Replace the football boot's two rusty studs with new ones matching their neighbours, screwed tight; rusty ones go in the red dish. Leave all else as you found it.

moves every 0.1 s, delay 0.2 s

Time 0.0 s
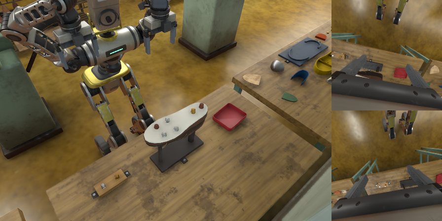C548 R423630427500600500579500561110e363609450 L494631451500600500579500561110e493611515

hold
B503500499
B512500498
B525500496
B537500494
B547500492
B555499491
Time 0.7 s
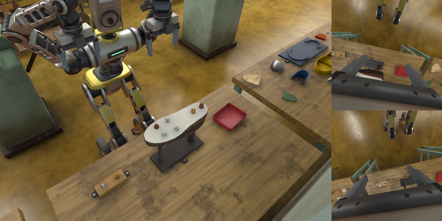C548 R429630418500600500580500560110e368609443 L500631441500600500580500560110e499611507

B561499490
B564499490
B565500489
B563500489
B558500490
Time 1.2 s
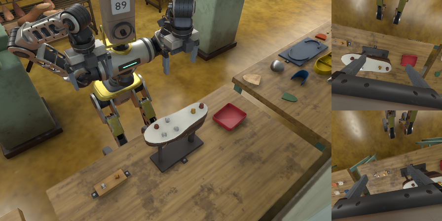C548 R443630394500600500582500557110e384609419 L516631414500600500582500557110e517611477

B551499492
B543499493
B533500494
B521500496
B509500499
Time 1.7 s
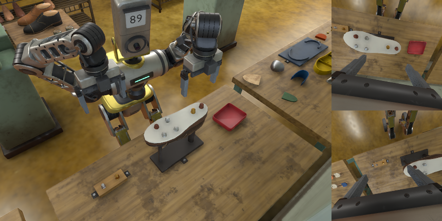C548 R455631372500600500584500555110e396609399 L528631390500600500584500555110e531611453

hold
hold
hold
hold
hold
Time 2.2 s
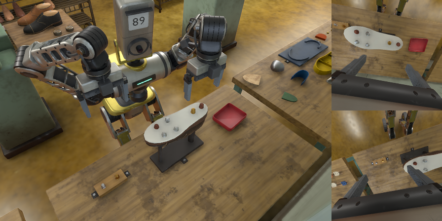C548 R455630370500600500584500554110e397609397 L529631388500600500584500555110e532611451

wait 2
R500501500 L500501500
Re497496499 Le504493504
Re495492498 Le506487506
Re493490498 Le508484507
Re493490497 Le508484507
Re493488497 Le508482507
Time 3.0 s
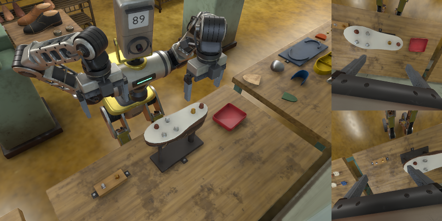C548 R455630370500600500584500555110e396606397 L529631388500600500584500555110e535607453

Re492486497 Le509481507
Re492485496 Le509480506
Re492485496 Le509480505
Re493485496 Le508480505
Re493485496 Le507480504
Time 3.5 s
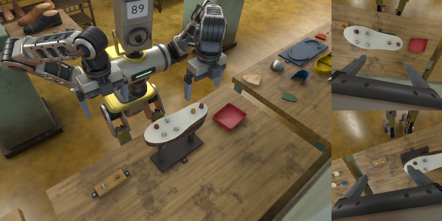C548 R455631370500600500584500554110e392599395 L529631388500600500584500555110e539596457

Re494485496 Le506480503
Re495485496 Le506481502
Re495487496 Le506483502
Re496489497 Le505486501
Re497490497 Le504488500
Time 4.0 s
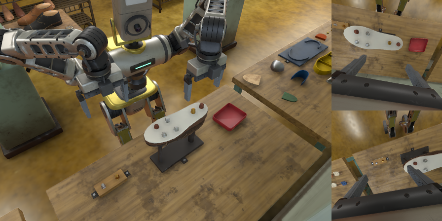C548 R455631370500600500584500554110e389591393 L529632388500600500584500555110e543586458

R500499500e498492498 L500499500e503490500
Re499494499 Le502493500
L500499500
hold
hold
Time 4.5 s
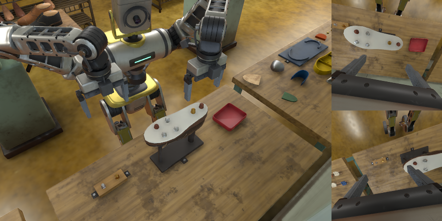C548 R455631370500600500584500554110e388587392 L529631388500600500584500555110e544581459

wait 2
R499499500
R497498499500501499500
R494498498 L500500500
R491498497500501498500e491502504
R489497497500502498500e489502507
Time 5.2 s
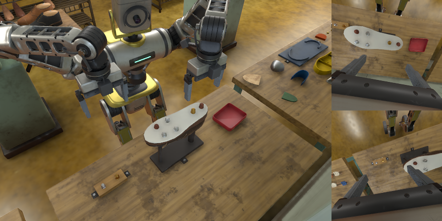C548 R455630370501600500584499554110e386588392 L529631388500600500584500555110e544582458

R487496497499503497500e487504507
R485496496499503496500e484507508
R483497496500502495500e482508508
R482498497501502495500e481510509
R481498497501502495500e480512509
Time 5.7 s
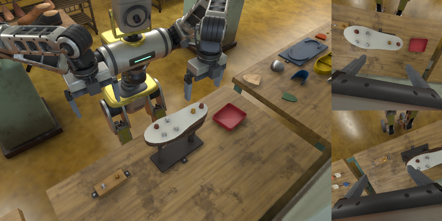C548 R448628368507600499586495550110e378591396 L529631388500600500584500555110e544581459

R480499498501502494500e479516509
R480500498501501493500e478518509
R480502499501501492500e478520508
R482504499501500492500e479523507
R484506500502498491500e480526505
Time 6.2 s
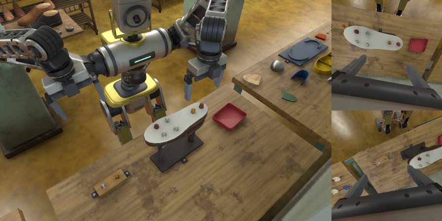C548 R437628367519598500586483548110e367600401 L529631388500600500584500555110e544581459

R486507501503497491500e482528503
R489508503502496491500e484529500
R493510503502494490500e487530498
R497510504502492490500e490531495
R501511504502490491500e494531491
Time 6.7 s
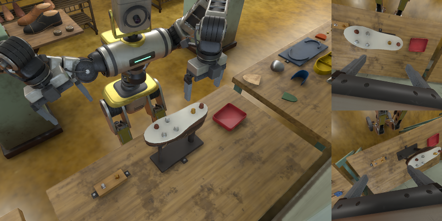C548 R430632367536593505579467551110e357616401 L529631388500600500584500555110e544581459

R505510505501489491500e497531488
R509510506501488491500e500529486
R513508508500486492500e504525483
R516507509499484493500e508523479
R518506510498483494500e511520477
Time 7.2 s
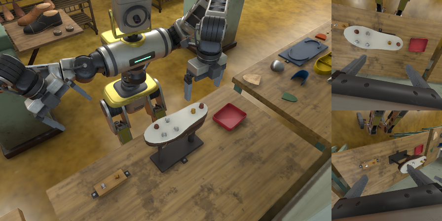C548 R433638371550585518558452566110e356632395 L529631388500600500584500555110e544581459

R519504511497482496500e514516476
R520503512496482497500e518512475
R520501513495481497500e518506476 Le501499500
R520500515494481499500e519501478 Le501502500
R520499516493481500500e522496478
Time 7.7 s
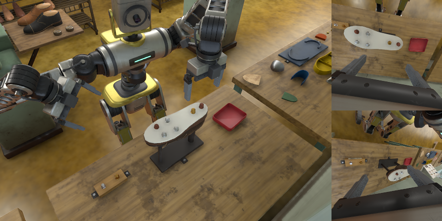C548 R443640377549582530528453583110e364639382 L529631388500600500584500555110e544581458

R519499515492482501500e522492480
R516500515492483502500e522489482
R514499515491484504500e520483485
R512499514491485505500e520481487
R510500513490486505500e519480490
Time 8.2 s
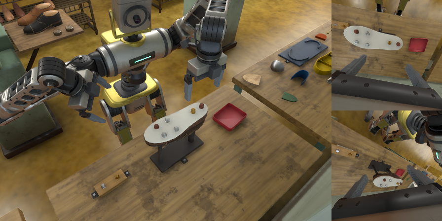C548 R453640385535588531500467594110e376634371 L529631388500600500584500555110e544581458

R508501512490487505500e517479493
R507500510490488506500e516477495
R505500509491489506500e515476498
R504501507491491506500e512478500
R502501506491492506500e511479501
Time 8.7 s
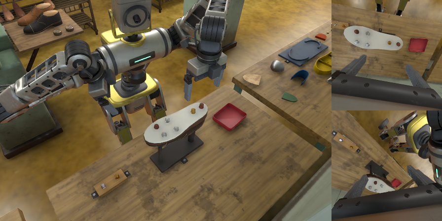C548 R457640391520596522481482596110e385622368 L529631388500600500584500555110e544582458

R501500505492493506500e510480502
R500500504492495506500e508480504
R500501502493496505500e507483504
R500500502494496504500
R499500501495497504500e504488504
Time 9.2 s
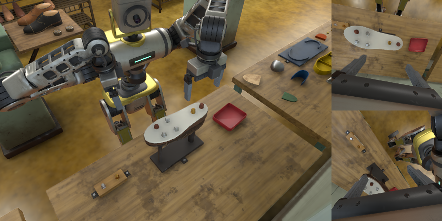C548 R458640393507599508470494595110e390611369 L529631388500600500584500555110e544581458

R499500501496498503500
R499500501497498502500e502492504
R500500500498499502500
R500500500
R500500500500500500500
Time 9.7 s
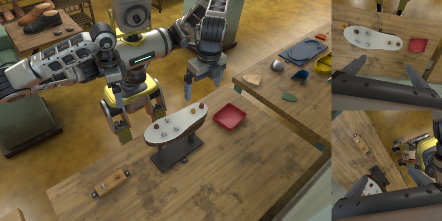C548 R457640394500600500465500594110e392607371 L529631388500600500584500555110e545581458

hold
hold
R498501493500508500460 L500500500500500500460
R495502484500516500460 L499500500500502500460
R491504471500520500460 L494502498500509500460
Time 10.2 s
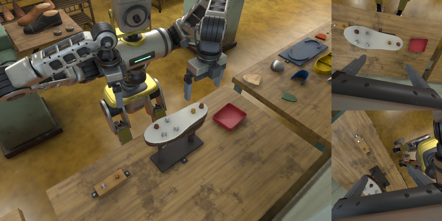C548 R457640394500600500466500594110e392607371 L529631388500600500584500555107e545581458

R487506460500520500460 L486505496500518500460
R484508451500520500500e480517503 L475510493500522500500e492503488
R483508448499520500500 L465513490500522500500
R483509448499520500500 L457516488500522500500
R483512448499520500500 L454518487500522500500
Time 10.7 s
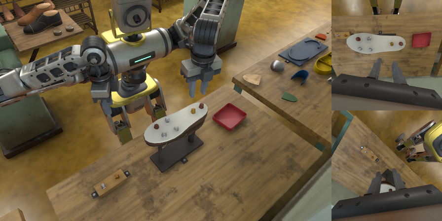C548 R451643374500600501503499600031e383615372 L521634386500600500595500531030e542583454

R484520451500520500500 L453521487500522500500e477509476
R486529456500520500500 L455524488500523500500e477510477
R490540466499520500500 L463528490500523500500e483513479
R493548476499520501500 L473530492500521500500e494517480
R497553487499519501500 L486526496500512501500e503516485
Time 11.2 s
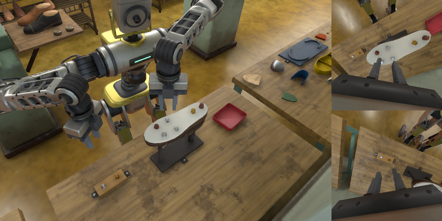C548 R442657347500600501543499590031e378624372 L495647379500600500599500485030e531589441

R499555495499519500500 L495519499500504501500e506510492
R500555500499520499500 L500509501e504504498
R500555500500520499500 Le502501500
R500552500500520500500
R500547500500518500500
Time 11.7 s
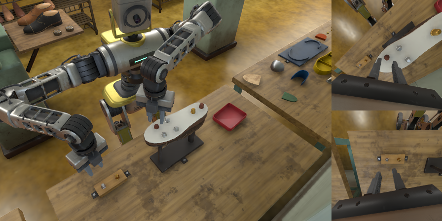C548 R441686344500600500573500569031e375633372 L491656378500600500597500474030e532593437

R500535500500511500500
R500522500
R501510500
hold
hold
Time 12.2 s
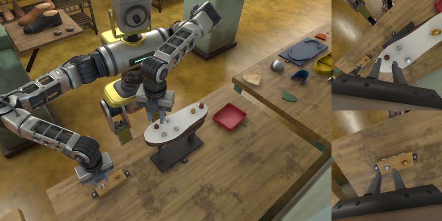C548 R441703344500600500584500555031e376636371 L491656378500600500597500474030e532593437

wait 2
R499504501 L500505500500502500500
R499508501 L500509500499504500500
R499512501 L500512500499505500500
R500512501 L500513500500505500500
R500511500 L500512500500504500500
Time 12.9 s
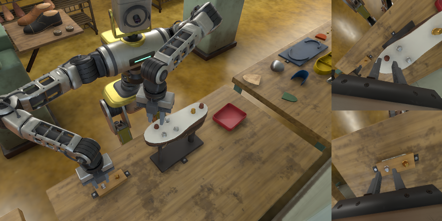C548 R441706344500600500583500555031e376637371 L491659378500600499595500469030e533594436

R500508500 L500510500500504500500
R500506500 L500508500500505500500
R500506500 L500506500500504500500
R500504500 L500503500
L500501500500501500500
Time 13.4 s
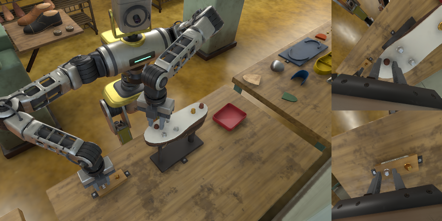C548 R441710344500600500583500555031e376638371 L491664378500600500592500462030e535597435

hold
hold
R500500500500500500469 L500500500500500500470
Re500497500
hold
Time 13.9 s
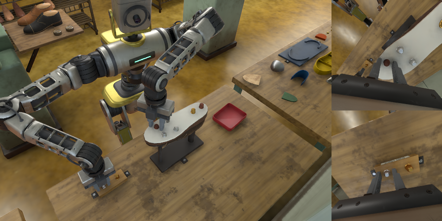C548 R441711344500600500583500555022e376638371 L491664378500600500592500461028e535597435

hold
L500499500500496500500
L500499500500475500500e492494503
L500499500500452500500
L500499500500441500500e484487507
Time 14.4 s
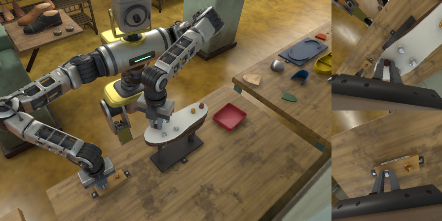C548 R441711344500600500583500555015e376638371 L491664378500600500594500467016e534596435

L500499500500440500500
L500499500500440500500e481487507
L500499500500439500500
L500499500500439500500e493496502
L500499500500440500500e500500500
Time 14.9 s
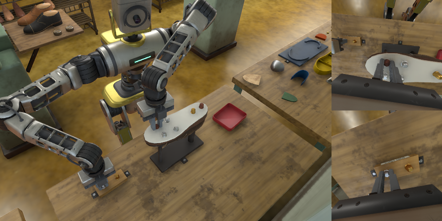C548 R441711344500600500583500555015e376638371 L491664378500600500565500576016e525589439

L500499500500440500500e500500500
R500500500 L500499499500439500500e500500500
L500499499500439500500e501500500
L500499499499440500500e501500500
L500499499499440500500e501500500
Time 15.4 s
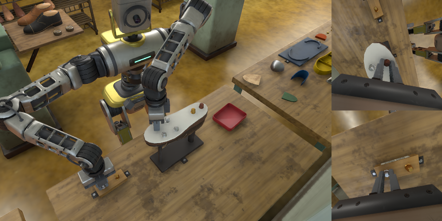C548 R441711344500600500583500555015e376638371 L491664378500600500460500592016e524589439

L500499499499439500500e501500500
L500499499499439500500e500500500
L500499499500440500500e499499501
L500499499500439500500e498499501
L500499499499439500500e499499501
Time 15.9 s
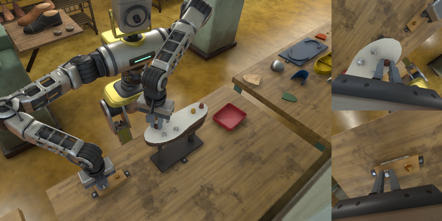C548 R441711344500600500583500555016e376638371 L491664378500600500401500515016e525589439

L500499499499440500500e500500500
L500499499500440500500e500500500
L500499499500439500500e500500500
L500499499500439499500e500500500
L500499499500439499500e500500500
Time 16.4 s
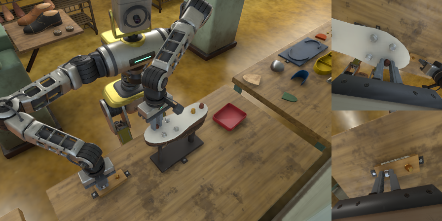C548 R441711344500600500583500555016e376638371 L491664378500600500444500417016e524589439

L501499499500439500500e497498501
L501499499500440500500
L501499499500444499500
L500499499500464499500
hold
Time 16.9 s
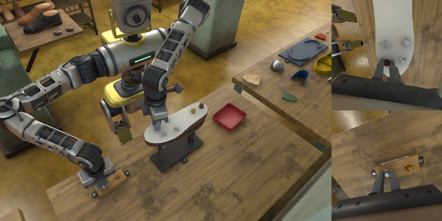C548 R441711344500600500583500555016e376638371 L491664378500600500550500413016e520587440

L500499500500498500500
hold
hold
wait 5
L500498500500500500510
hold
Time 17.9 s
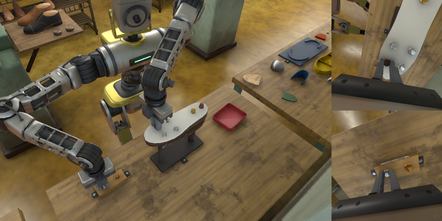C548 R441711344500600500583500555016e376638371 L491664378500600500567500426016e519586441

hold
hold
L500501500500513500500
L500501501500537500500
L500501501500555500500e527514490
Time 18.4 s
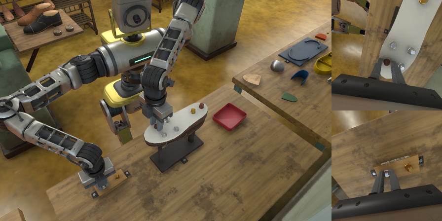C548 R441711344500600500583500555016e376638371 L491663378500600500562500421026e520587441

L500500500500560500500
L501500499500560500500
L500500500500560499500
L500500500500560500500
L500500500500560500500
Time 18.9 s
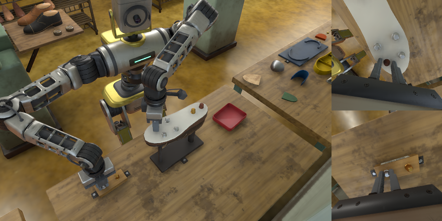C548 R441711344500600500583500555016e376638371 L491664378500600500471500404026e532594436

L500500500500560500500
L499501500500561500500
L500500500500561500500
L501500500500560500500
L500500500500560500500e506511496
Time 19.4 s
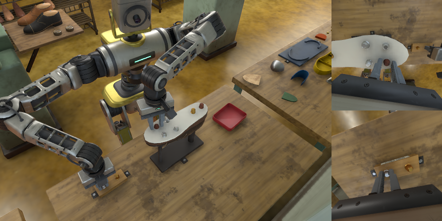C548 R441711344500600500583500555016e376638371 L491664378500600500400500496026e538602432

L499500500500561500500
L500500500500561500500
L500500500500560500500
L500500500500560500500e503507497
L500500500500560500500
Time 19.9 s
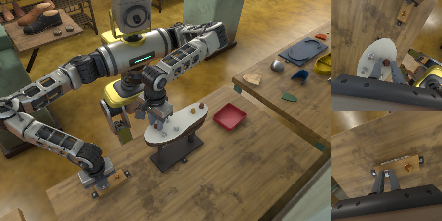C548 R441711344500600500583500555016e376638371 L491664378500600500444500583026e542609430

L500500500500561500500
L500501500500561500500e502509497
L500500500500560500500
L500500500500560499500
L500500500500561499500
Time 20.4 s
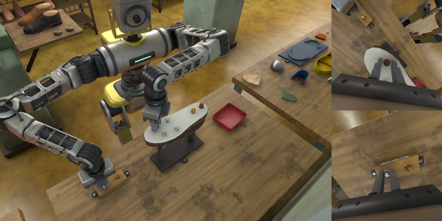C548 R441711344500600500583500555016e376638371 L491664378500600500550500586026e543613428

L500500500500561500500
L500500500501560500500
L500500500500560500500
L499500500500547500500
L500500500500524500500
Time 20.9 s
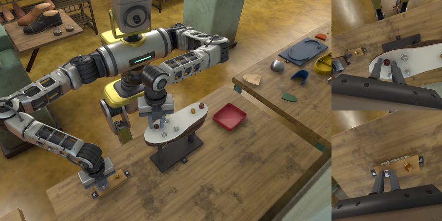C548 R441711344500600500583500555016e376638371 L491664378500600500600500492026e544619426

hold
hold
hold
hold
hold
L500501500
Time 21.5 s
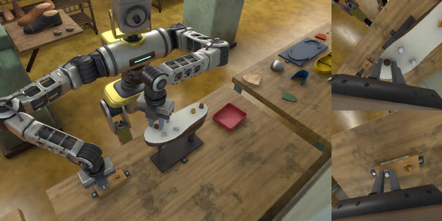C548 R441711344500600500583500555016e376638371 L491664378500600500592500461026e544620426

hold
hold
hold
L500500500500500500474
hold
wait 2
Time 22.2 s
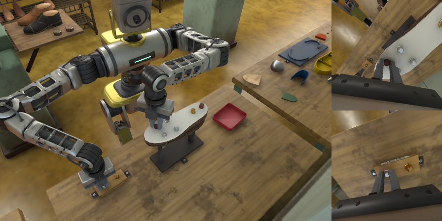C548 R441711344500600500583500555016e376638371 L491664378500600500592500461015e544620426

L500500500500487500500
L500500500500463500500e499491502
L500500500500446500500
L500500500500441500500
L500500500500441500500
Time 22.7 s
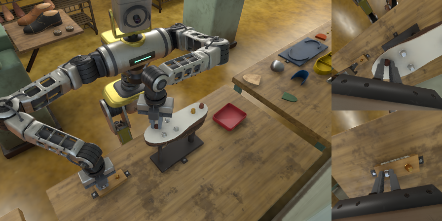C548 R441711344500600500583500555016e376638371 L491664378500600500598500517014e544617427

L500500500500440500500
L499500500500440500500
L499500500500440500500e497487505
L499500500500441500500
L499500500500441500500
